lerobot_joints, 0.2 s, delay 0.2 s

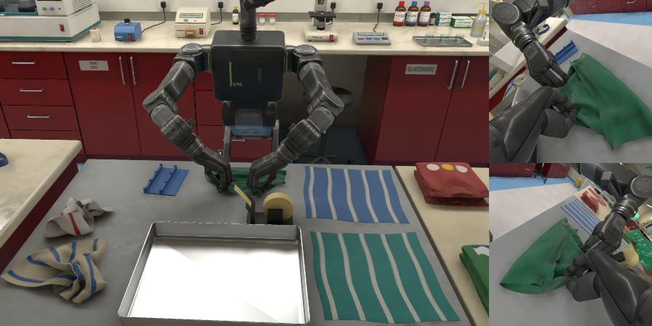R joints 85 14 -57 48 94 -82 -64, 637 -61 813, 0 4 -100, -1 100 4, 0, tips 16 46 120, 24 56 124, 4 55 123, -12 54 122, -28 56 110. L joints 86 13 -55 41 93 -83 -68, 655 73 813, 1 -4 -100, -1 100 -4, 0, tips 16 -47 120, 23 -58 124, 5 -57 123, -12 -55 121, -28 -57 109. Torso joints 170. Base. Camera 1700 85 1520, -86 -5 -51, -6 100 0
{"right_j1.pos": 85.0, "right_j2.pos": 14.5, "right_j3.pos": -56.9, "right_j4.pos": 47.8, "right_j5.pos": 94.0, "right_j6.pos": -82.3, "right_j7.pos": -63.7, "right_grip.pos": 0, "right_thumb_x.pos": 16.1, "right_thumb_y.pos": 46.4, "right_thumb_z.pos": 120.4, "right_index_x.pos": 23.7, "right_index_y.pos": 55.9, "right_index_z.pos": 124.0, "right_middle_x.pos": 4.1, "right_middle_y.pos": 54.9, "right_middle_z.pos": 123.1, "right_ring_x.pos": -12.4, "right_ring_y.pos": 53.6, "right_ring_z.pos": 122.1, "right_little_x.pos": -28.0, "right_little_y.pos": 56.0, "right_little_z.pos": 109.5, "left_j1.pos": 86.5, "left_j2.pos": 12.6, "left_j3.pos": -55.4, "left_j4.pos": 40.6, "left_j5.pos": 92.9, "left_j6.pos": -83.0, "left_j7.pos": -67.9, "left_grip.pos": 0, "left_thumb_x.pos": 15.7, "left_thumb_y.pos": -47.3, "left_thumb_z.pos": 120.2, "left_index_x.pos": 23.0, "left_index_y.pos": -57.5, "left_index_z.pos": 124.3, "left_middle_x.pos": 4.7, "left_middle_y.pos": -56.6, "left_middle_z.pos": 123.4, "left_ring_x.pos": -12.4, "left_ring_y.pos": -54.9, "left_ring_z.pos": 121.5, "left_little_x.pos": -28.1, "left_little_y.pos": -57.0, "left_little_z.pos": 109.5, "t1.pos": 169.5, "forward.pos": 0.0, "left.pos": 0.0, "turn_left.pos": 0.0}

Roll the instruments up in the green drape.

{"right_j1.pos": 84.7, "right_j2.pos": 14.3, "right_j3.pos": -57.1, "right_j4.pos": 47.5, "right_j5.pos": 93.8, "right_j6.pos": -82.2, "right_j7.pos": -63.9, "right_grip.pos": 0, "right_thumb_x.pos": 19.8, "right_thumb_y.pos": 71.0, "right_thumb_z.pos": 106.4, "right_index_x.pos": 19.7, "right_index_y.pos": 38.5, "right_index_z.pos": 117.2, "right_middle_x.pos": 4.6, "right_middle_y.pos": 48.3, "right_middle_z.pos": 120.5, "right_ring_x.pos": -12.4, "right_ring_y.pos": 53.5, "right_ring_z.pos": 122.1, "right_little_x.pos": -28.0, "right_little_y.pos": 55.1, "right_little_z.pos": 109.5, "left_j1.pos": 86.2, "left_j2.pos": 12.4, "left_j3.pos": -55.6, "left_j4.pos": 40.3, "left_j5.pos": 92.7, "left_j6.pos": -82.9, "left_j7.pos": -68.2, "left_grip.pos": 0, "left_thumb_x.pos": 19.6, "left_thumb_y.pos": -70.9, "left_thumb_z.pos": 107.1, "left_index_x.pos": 19.9, "left_index_y.pos": -39.9, "left_index_z.pos": 117.2, "left_middle_x.pos": 4.5, "left_middle_y.pos": -49.3, "left_middle_z.pos": 120.7, "left_ring_x.pos": -12.4, "left_ring_y.pos": -53.6, "left_ring_z.pos": 121.5, "left_little_x.pos": -27.6, "left_little_y.pos": -56.4, "left_little_z.pos": 109.5, "t1.pos": 168.9, "forward.pos": 0.1, "left.pos": 0.0, "turn_left.pos": 0.0}
